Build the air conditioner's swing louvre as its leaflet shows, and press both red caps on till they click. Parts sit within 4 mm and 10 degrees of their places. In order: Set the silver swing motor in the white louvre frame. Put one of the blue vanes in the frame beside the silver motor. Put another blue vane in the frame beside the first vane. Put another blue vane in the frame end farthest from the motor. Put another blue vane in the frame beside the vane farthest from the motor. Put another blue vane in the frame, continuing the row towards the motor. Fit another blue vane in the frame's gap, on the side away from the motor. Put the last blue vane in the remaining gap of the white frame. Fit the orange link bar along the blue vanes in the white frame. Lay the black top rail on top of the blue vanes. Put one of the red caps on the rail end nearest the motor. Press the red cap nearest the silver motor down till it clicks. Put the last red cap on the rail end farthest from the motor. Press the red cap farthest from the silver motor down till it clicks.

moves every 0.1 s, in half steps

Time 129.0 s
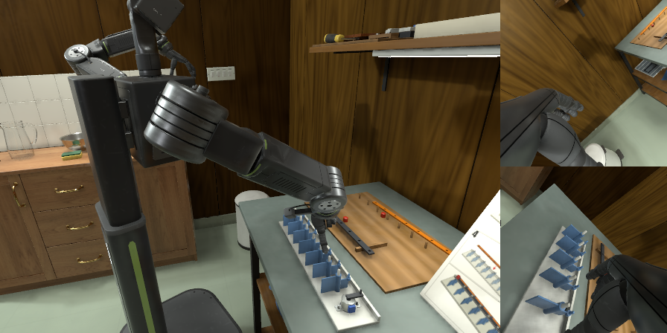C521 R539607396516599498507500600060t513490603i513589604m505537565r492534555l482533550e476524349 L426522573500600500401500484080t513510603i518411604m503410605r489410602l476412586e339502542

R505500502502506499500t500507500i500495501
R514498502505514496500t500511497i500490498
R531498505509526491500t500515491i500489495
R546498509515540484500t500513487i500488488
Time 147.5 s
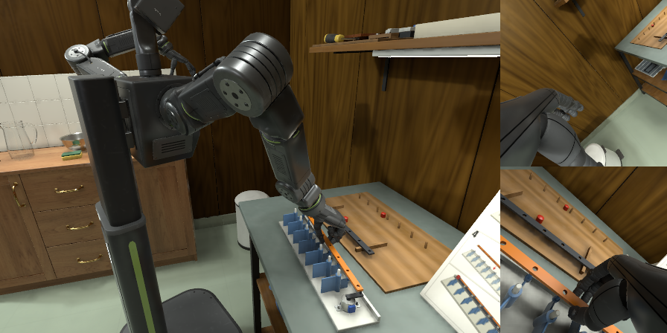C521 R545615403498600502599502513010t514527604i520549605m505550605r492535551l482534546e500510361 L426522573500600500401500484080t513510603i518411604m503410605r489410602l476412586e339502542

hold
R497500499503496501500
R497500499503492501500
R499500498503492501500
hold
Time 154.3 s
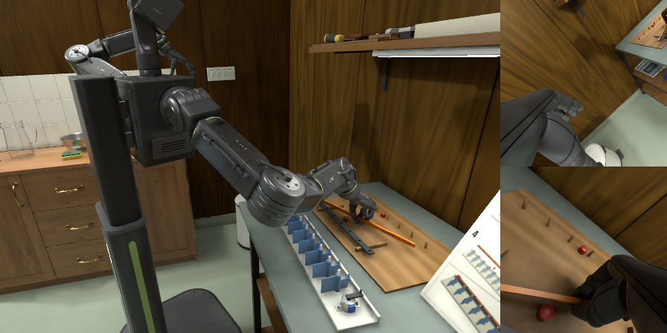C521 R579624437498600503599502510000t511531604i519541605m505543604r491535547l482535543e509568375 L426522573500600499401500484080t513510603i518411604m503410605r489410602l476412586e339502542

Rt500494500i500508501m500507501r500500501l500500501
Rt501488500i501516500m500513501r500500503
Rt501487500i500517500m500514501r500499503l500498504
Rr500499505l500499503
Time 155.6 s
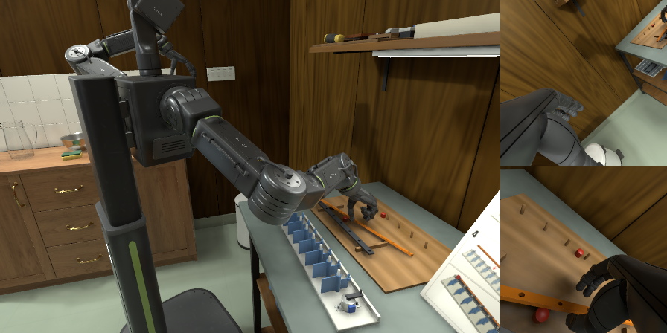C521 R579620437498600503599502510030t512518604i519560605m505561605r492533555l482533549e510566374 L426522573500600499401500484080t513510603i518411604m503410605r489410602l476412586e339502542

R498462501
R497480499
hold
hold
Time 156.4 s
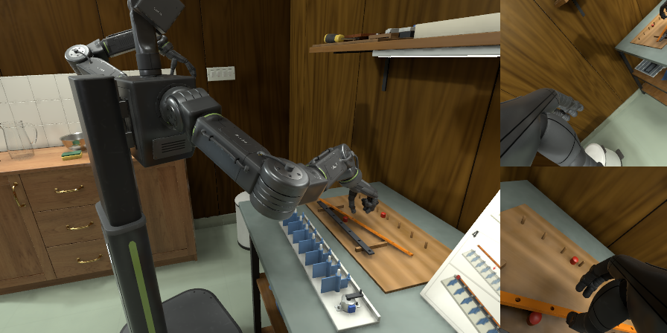C521 R578614437499600502599501515026t513521604i519559605m505559605r492533555l482533550e510562372 L426522573500600499401500484080t513510603i518411604m503410605r489410602l476412586e339502542

R499482503496480495500t500503500i500499500m500499500
R498488501496486497500t501507499i500497500m500497499r500501499l501500499
Rt500499500i500499500m500500501r500500501l501500500
Rm500501500r500500501
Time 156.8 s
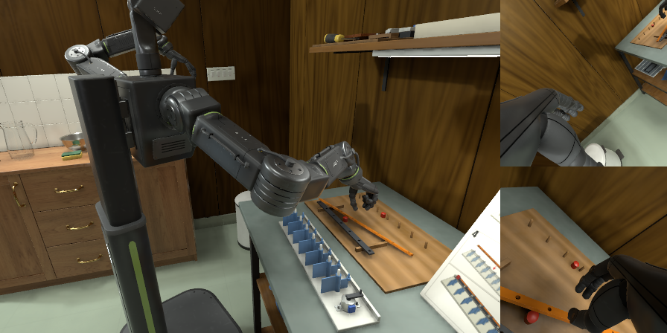C521 R578612437500600500597500523021t513524604i519557605m505557605r492534555l482533550e511560371 L426522573500600499401500484080t513510603i518411604m503410605r489410602l476412586e339502542

R497498499
hold
hold
R496502497505494491500
R496508495509488482500
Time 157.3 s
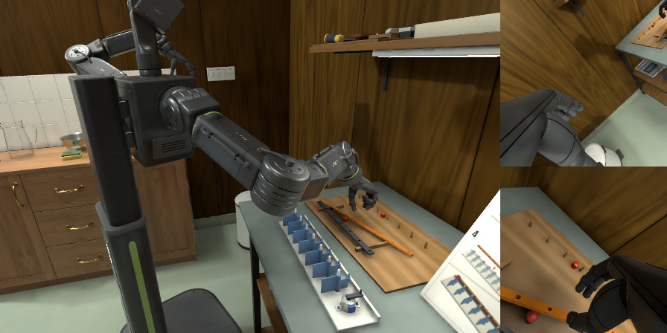C521 R578612437501600500597499524026t512520604i519558605m505559605r492534556l483533550e510559371 L426522573500600499401500484080t513510603i518411604m503410605r489410602l476412586e339502542

R494512492514482473500
R492516493516478468500
R491518491518476465500
R490518494520472464500
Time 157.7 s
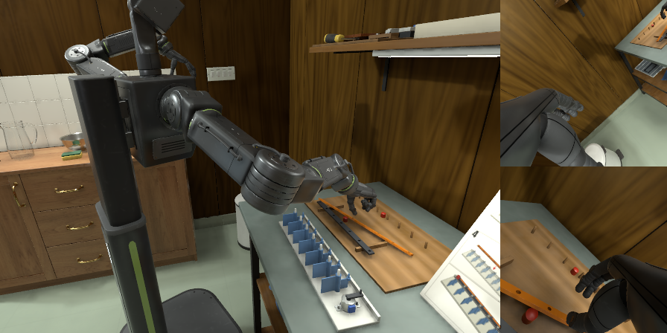C521 R578615436518598510592480533026t512520604i519558605m505559605r492534556l483533550e506556366 L426522573500600499401500484080t513510603i518411604m503410605r489410602l476412586e339502542

R490518494521474465500
R492518493518478469500
R494522492511484477500
R497528493506490486500
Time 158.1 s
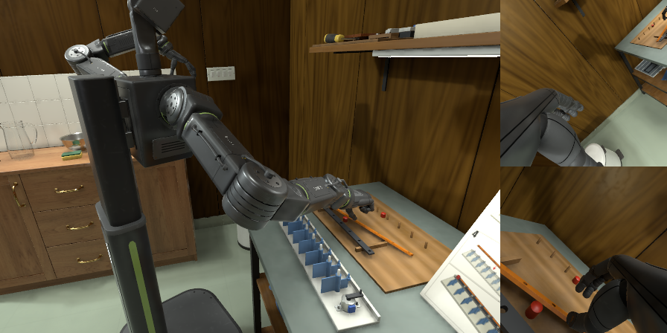C521 R578617436532592523582461542026t512520604i519558605m505559605r492534556l483533550e498562363 L426522573500600499401500484080t513510603i518411604m503410605r489410602l476412586e339502542

R496530497
R497528499
R498520501
R500514500
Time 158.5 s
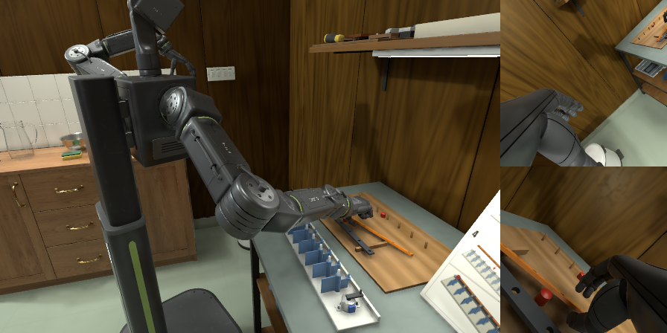C521 R577622436534591525579458544026t512520604i519558605m505559605r492534556l483533550e495567364 L426522573500600499401500484080t513510603i518411604m503410605r489410602l476412586e339502542

hold
hold
hold
hold
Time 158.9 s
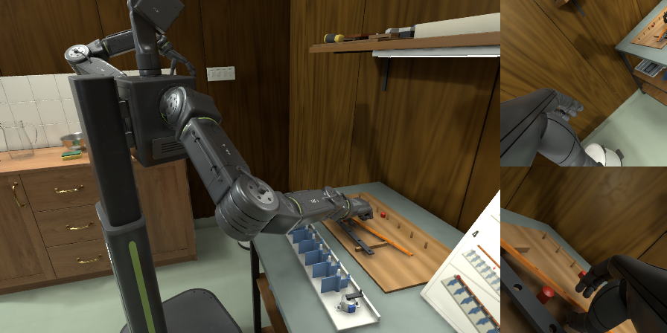C521 R577623436535591525579458544026t512520604i519558605m505559605r492534556l483533550e495568364 L426522573500600500401500484080t513510603i518411604m503410605r489410602l476412586e339502542

hold
hold
hold
hold
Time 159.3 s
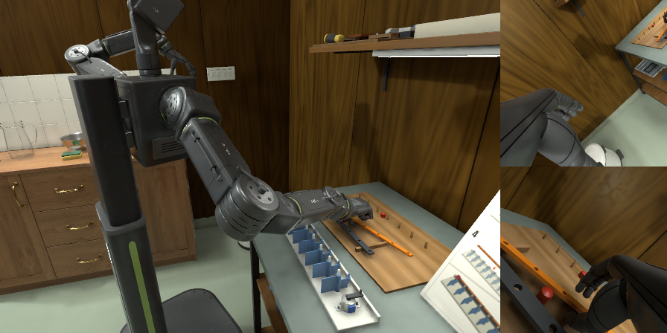C521 R577623436534591525580458544026t512520604i519558605m505559605r492534556l483533550e495568364 L426522573500600499401500484080t513510603i518411604m503410605r489410602l476412586e339502542

R500502500t500501500m500499500
Rt500507500i500494500m500494500
Rt500511500i500490500m500489500
R500502500t500504500i500499500m500499500r500500499l500500499
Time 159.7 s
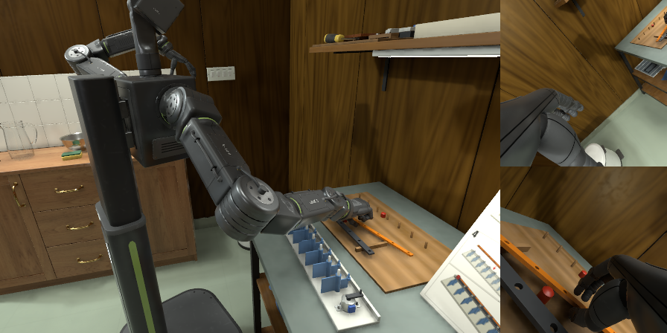C521 R578623436534591525580458544012t512527604i520551605m505552605r492534556l483533550e495568364 L426522573500600499401500484080t513510603i518411604m503410605r489410602l476412586e339502542

Rt500504499i500499499m500499499r500500498l500500498
Rt500501500i500498500m500498500r500501500l500500501
Rt500503500r500500501l500500501
Ri500497501m500496501
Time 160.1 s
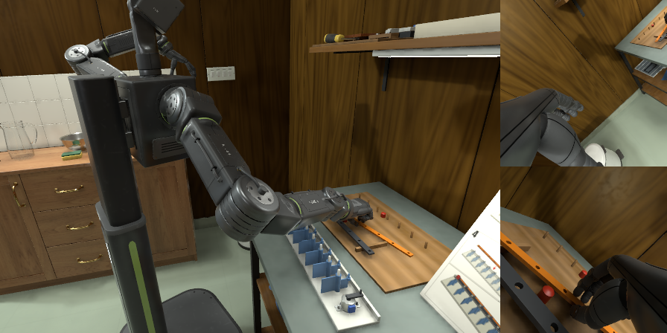C521 R578624436534591525580458544009t513529604i520550605m505551605r492534555l482533550e495568364 L426522573500600499401500484080t513510603i518411604m503410605r489410602l476412586e339502542

Rt500501500i500500499m500500499
Rt500502499i500500499m500500499r500500498l500500498
Rt500504499i500498499m500498499
Rr500500497l500500498
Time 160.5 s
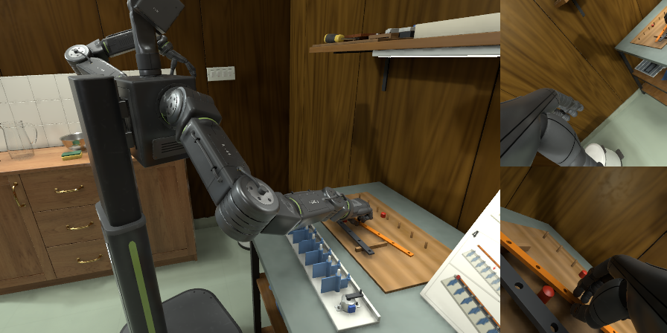C521 R578624436535591525580458544007t513531604i520549605m505550605r492534554l482533548e495568364 L426522573500600499401500484080t513510603i518411604m503410605r489410602l476412586e339502542

Rl500500498
Rr500501498
R500502500l500501499
Rr500501499
hold
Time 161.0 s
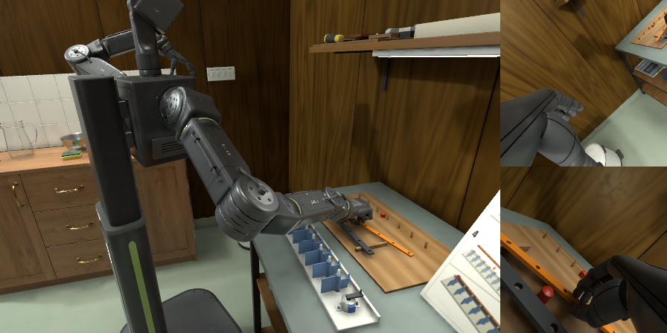C521 R578624436535591525579458544006t513531604i520549605m505550605r492535551l482534547e495568365 L426522573500600499401500484080t513510603i518411604m503410605r489410602l476412586e339502542

hold
R501498502499504503500t500501500m500499500
R504498503495506507500t500501500i500499500m500499500
R505498506491504518500t500499500i500501500m500501500
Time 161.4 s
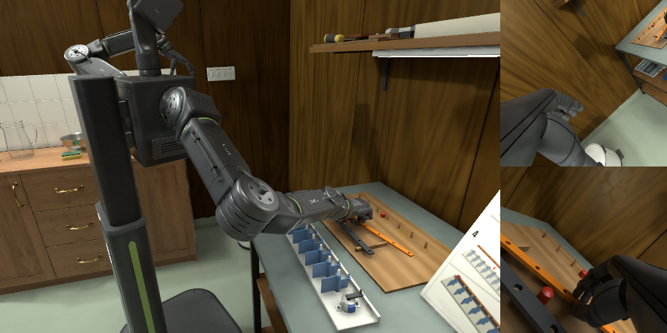C521 R578623436534591523581459543006t512530604i520548605m505550605r492535551l482534547e496568365 L426522573500600500401500484080t513510603i518411604m503410605r489410602l476412586e339502542

R507498505484500527500t500498500i500503500m500502500
R509502505480498536500t500498500i500504500m500503500
R511504499476500543500t500497500i500504500m500504500
R510506497476500543500t500492500i500509501m500509501r500500501l500500501
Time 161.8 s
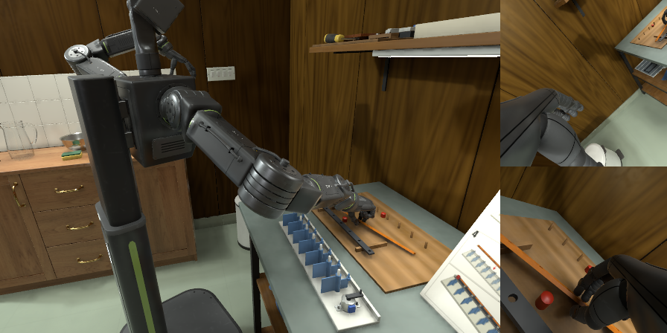C521 R579624437517598514586479546012t512528604i520552605m505553605r492535551l482534547e507557367 L426522573500600500401500484080t513510603i518411604m503410605r489410602l476412586e339502542

R506504499479498539500i500508501r500500502
R501500502486498527500t500493500i500505500m500504500l500500501
R499498503494498514500t500495500i500501500r500500502l500500501
Rm500499500l500500501
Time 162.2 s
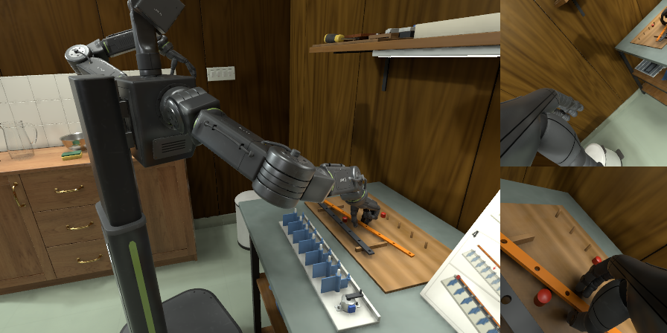C521 R579625437499600504588499547027t512520604i520559605m505559605r492535553l481534548e512556371 L426522573500600500401500484080t513510603i518411604m503410605r489410602l476412586e339502542

Rt500499500
Rt500501500r500500501
R497498499500500500500r500499501l501499502
R496498497503498496500r500499501
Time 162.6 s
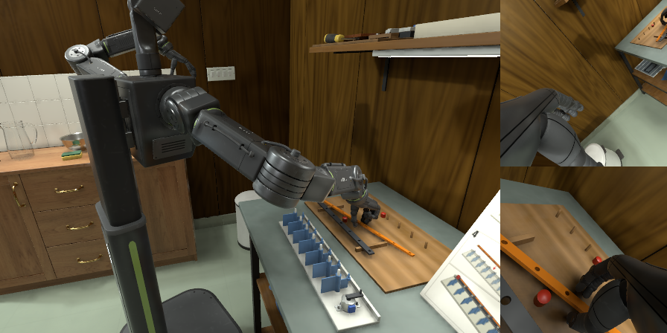C521 R579625437498600504588499547026t512520604i520559605m505559605r492534555l482534549e512556371 L426522573500600499401500484080t513510603i518411604m503410605r489410602l476412586e339502542

R495496494506498488500t501504500i500498500m500498500r500500499l501499500
R494494492511498477500t500501500r500500501l500499500
R491496491517500467500t500502500r499500500
R488498494520500464500t500503500i500498500m500498500r500500499l500500499
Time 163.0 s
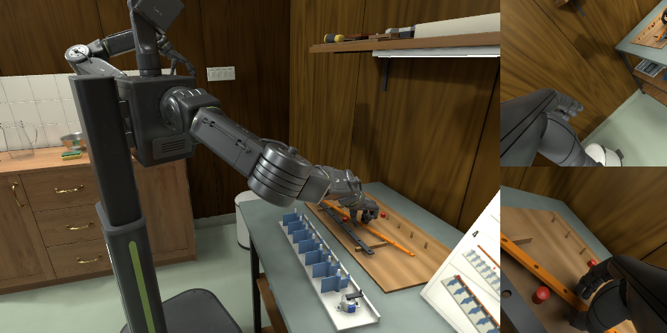C521 R579624435512599511587484547022t513522604i520557605m505557605r491534555l482532550e510553368 L426522573500600499401500484080t513510603i518411604m503410605r489410602l476412586e339502542

R488500497523498465500t500501500i500499500m500499500r500500501l500501500
R490500498517498472500t500499500r500500501
Rm500501500r500500501l500500501
R496500497505502491500
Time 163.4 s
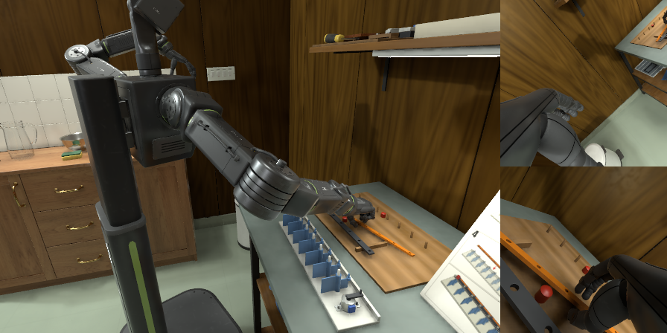C521 R578624436526595519583468546020t513523604i520556605m505556605r492534556l482533550e504557365 L426522573500600499401500484080t513510603i518411604m503410605r489410602l476412586e339502542

Rt500498501
hold
R500502500500500500500t500497501
hold
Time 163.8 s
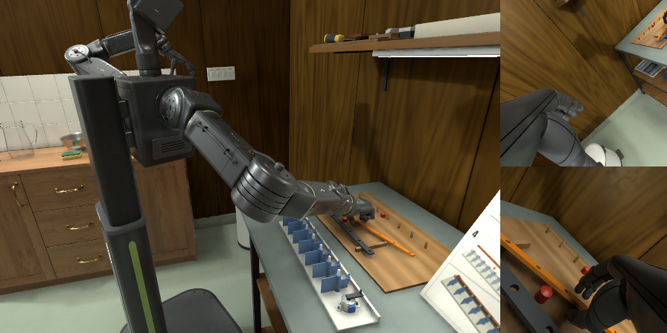C521 R578624436527594520583467545021t513523604i520556605m505557605r492534556l482533550e503559365 L426522573500600499401500484080t513510603i518411604m503410605r489410602l476412586e339502542

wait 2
R499504498t499496500
R499506498
R500508500
Rt499495501
hold
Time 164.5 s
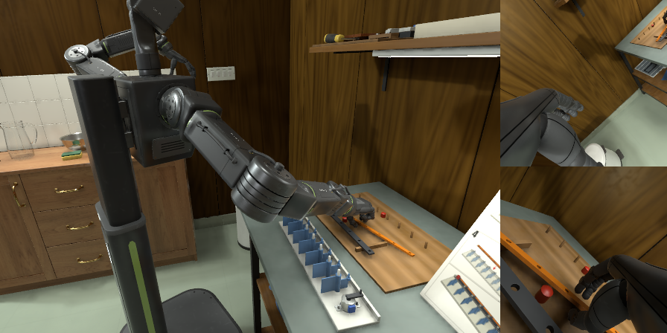C521 R578624436527594520583467545021t512524604i520556605m505557605r492534556l482533550e503559365 L426522573500600499401500484080t513510603i518411604m503410605r489410602l476412586e339502542

hold
Rt500494502
hold
R503506501496500506500
R504506503489500519500t500493501
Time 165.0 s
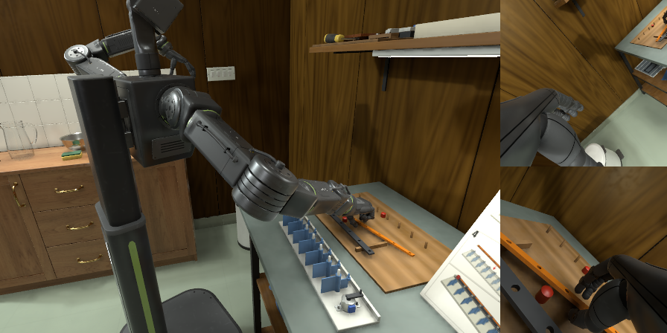C521 R578624436525595519583469546020t512524604i520556605m505557605r492534556l482533550e504558365 L426522573500600500401500484080t513510603i518411604m503410605r489410602l476412586e339502542

R505504502486500522500
R504504498491500518500t501492501
hold
hold
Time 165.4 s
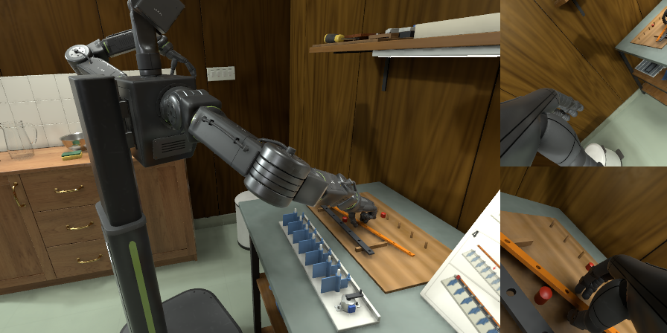C521 R579624436516598514586479547021t513523604i520556605m505557605r492534556l482533550e509553367 L426523573500600499401500484080t513510603i518411604m503410605r489410602l476412586e339502542

hold
R499502498t500493501
Rt500493501
hold
Rt500500501i500497500m500497500
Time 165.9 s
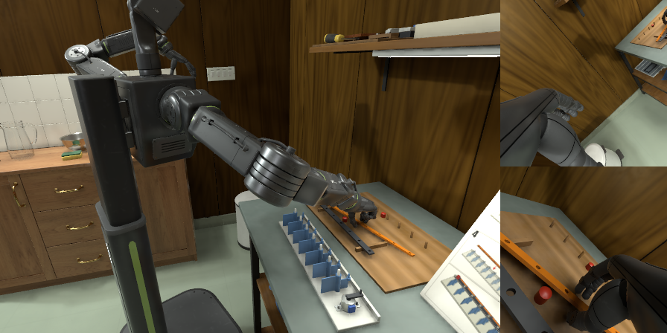C521 R579624436516598514586479547023t513521605i520556605m505557605r492534556l482533550e509553367 L426522573500600499401500484080t513510603i518411604m503410605r489410602l476412586e339502542

Rt500505500i500495500m500495500
Rt500506500i500495500m500495500
Rt500507499i500495500m500495500
Rt499506499i500495500m500495500
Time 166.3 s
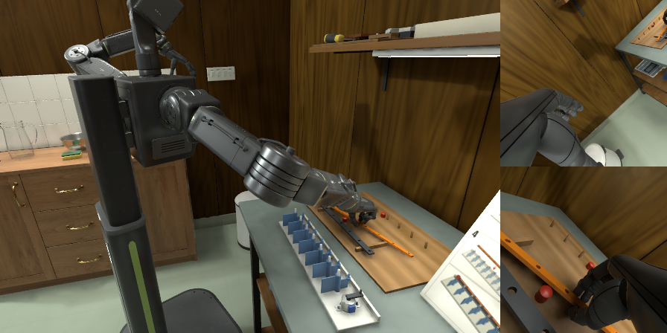C521 R578624436516598514586479547012t513526605i520551606m505551605r492534556l482533550e509553367 L426522573500600500401500484080t513510603i518411604m503410605r489410602l476412586e339502542

Rt499501500i500498500m500495500
Rt500503499i500498499m500499499
Rt500505499i499497499m500499499r500500498l501500498
hold
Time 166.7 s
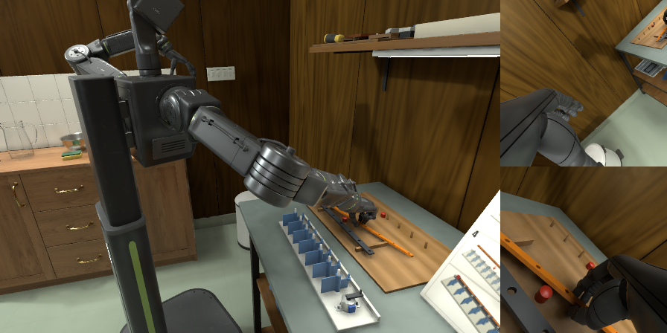C521 R578624436516598514586479547010t513527605i520549605m506550605r492534555l482533549e509553367 L426522573500600499401500484080t513510603i518411604m503410605r489410602l476412586e339502542

R500496500t500506498m500498499r500500497
R502492499t500504499i500498499m500498499l500500498
R503484501r500500498
R503480501r500501498l500501499
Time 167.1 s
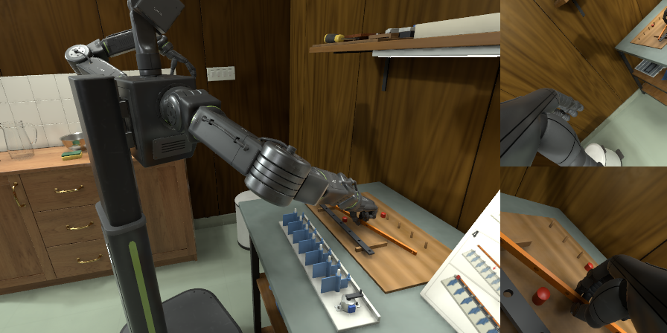C521 R579623436516598514586479547004t513531604i520547605m506548604r492534552l482533547e509552367 L426522573500600499401500484080t513510603i518411604m503410605r489410602l476412586e339502542

R503478501i500499500l500501499
R503480501
hold
hold
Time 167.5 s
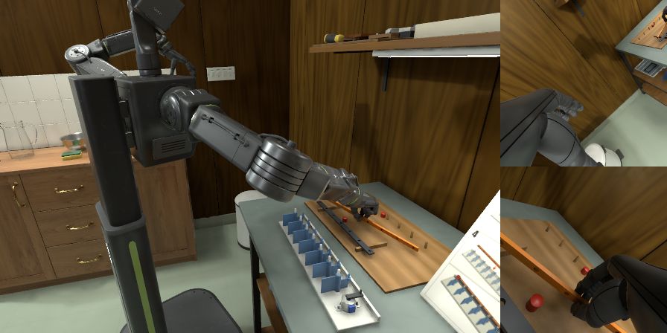C521 R579620436516598514586479547004t513531604i520547605m506548604r492535551l482534546e510550366 L426522573500600499401500484080t513510603i518411604m503410605r489410602l476412586e339502542

hold
hold
R498498501497502504500t500502499
R498498501493504508500
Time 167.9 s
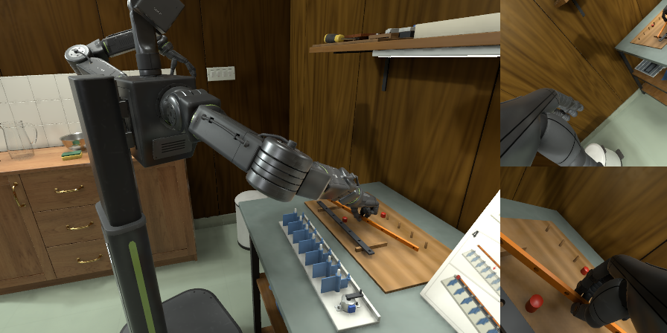C521 R579620436516598514586480547004t513532604i520547605m506548604r492535551l482534546e510550366 L426522573500600499401500484080t513510603i518411604m503410605r489410602l476412586e339502542

R498498501488506512500
R498498501485508516500
R497498504483510519500
R495498504480512523500
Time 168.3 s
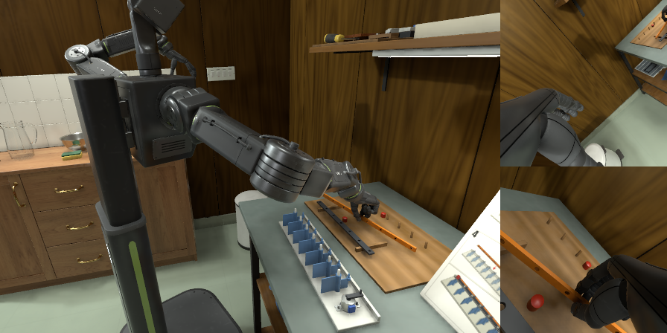C521 R579620436508600506589491544003t513532603i520547605m506548604r492535551l482534546e511552368 L426522573500600500401500484080t513510603i518411604m503410605r489410602l476412586e339502542

R495498504480514527500m500499500
R495500504477514531500t501502500
R495500504478516533500
R495500504477518535500
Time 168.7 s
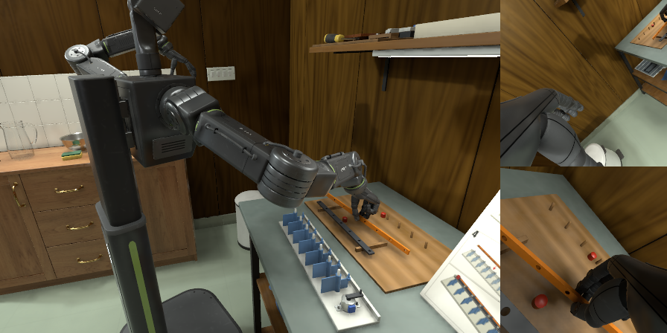C521 R578621436488599492593514535003t513532604i520547605m506548605r492535551l482534546e514557373 L426522573500600500401500484080t513510603i518411604m503410605r489410602l476412586e339502542

R497502504480518536500i500498500m500498500
R497502504482518537500e532524553
R497504504485518538500
R495504503487516537500t500503499i499497499e532504549
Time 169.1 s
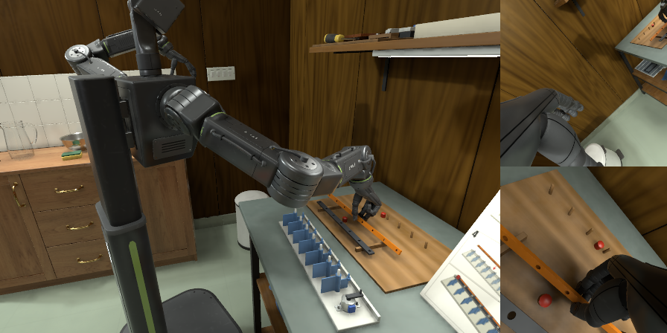C521 R577621437465593485590537522003t514532604i520547605m506547605r492535551l482534546e519562382 L426522573500600500401500484080t513510603i518411604m503410605r489410602l476412586e339502542

R495504503490516534500e531498545
R496504502492514528500m499498499e532484538
R498504501494512525500i500498499e528476531
R500502500494510520500e526472527
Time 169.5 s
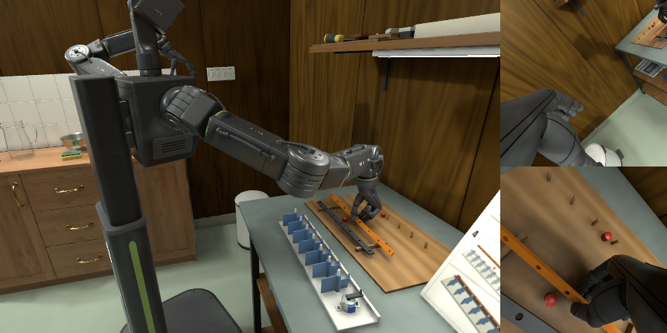C521 R576622437449584484584553513002t513532604i520546605m505547605r492535551l482534546e524560389 L426522573500600500401500484080t513510603i518411604m503410605r489410602l476412586e339502542

R499500498496508515500
R499500498e516484515
R499500498498502505500
hold
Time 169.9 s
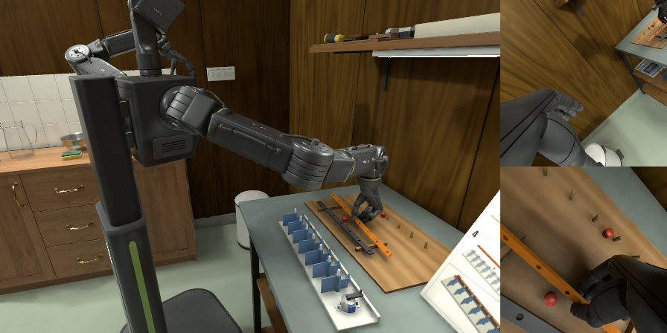C521 R576622437443581484581558510002t513532604i520546605m505547605r492535551l482534546e527557391 L426522573500600500401500484080t513510603i518411604m503410605r489410602l476412586e339502542

R497498499500500500500
hold
hold
hold
R500502500500498500500
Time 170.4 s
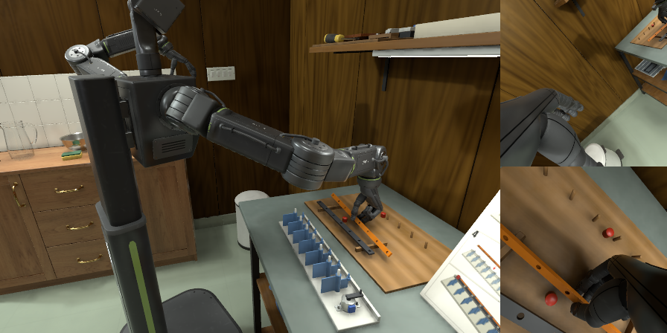C521 R576622437444581484581558510002t513532604i520546605m505547605r492535551l482534546e527557391 L426522573500600499401500484080t513510603i518411604m503410605r489410602l476412586e339502542

R500504500500496500500
R498506501500494500500e504494505
R498506501500494500500e504492503
Re504492503
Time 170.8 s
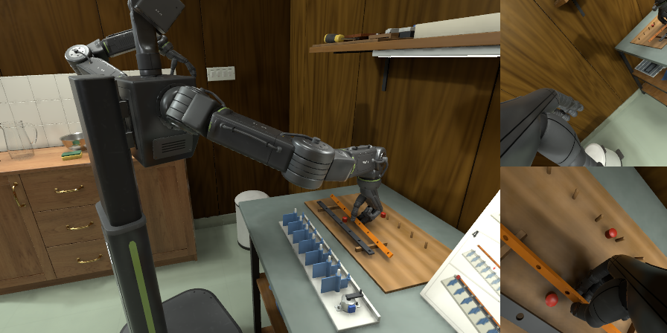C521 R576623437444581483580558512002t513532604i520546605m505547605r492535551l482534546e528556392 L426522573500600499401500484080t513510603i518411604m503410605r489410602l476412586e339502542

hold
hold
hold
R500498500i500499500
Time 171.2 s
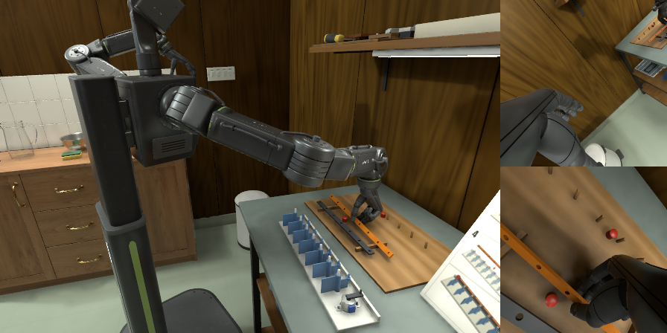C521 R576623437444581482580558513002t513531604i520546605m505547605r492535551l482534546e528556392 L426522573500600499401500484080t513510603i518411604m503410605r489410602l476412586e339502542

R503498501t500501500m500499500
R507496501t500499500i500501500m500501500e508490507
R510494502t500499500m500502500e509488509
R512490503t500498500i500503500m500503500e510486511
